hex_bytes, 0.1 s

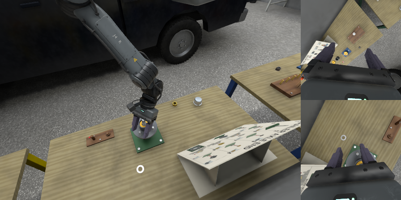R -85 526 297, -32 83 -45, -82 0 57, 54. L 849 62 633, 3 98 -20, -79 14 59, 94. Base. Camera 696, -6 74 67, 100 8 0

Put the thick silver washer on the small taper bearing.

8367998FC7B781F86C6C3800800800800800800000800800800
